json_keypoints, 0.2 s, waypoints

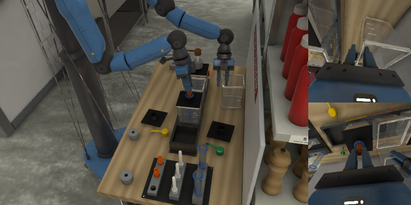R 490 -143 217, 18 0 -98, 0 100 0, 18. L 625 25 120, 3 -34 -94, 100 9 0, 26. Base. Camera 656 -1042 920, -26 71 -65, 96 26 -10
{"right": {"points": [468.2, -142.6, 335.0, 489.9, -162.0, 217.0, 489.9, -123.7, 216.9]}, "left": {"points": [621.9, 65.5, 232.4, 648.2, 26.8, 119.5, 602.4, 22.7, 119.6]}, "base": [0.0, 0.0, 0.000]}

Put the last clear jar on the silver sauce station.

{"right": {"points": [468.3, -142.7, 322.6, 490.1, -156.3, 204.6, 490.1, -129.4, 204.6]}, "left": {"points": [621.7, 65.0, 224.1, 648.4, 26.8, 111.2, 602.6, 22.6, 111.2]}, "base": [0.1, 0.0, 0.000]}
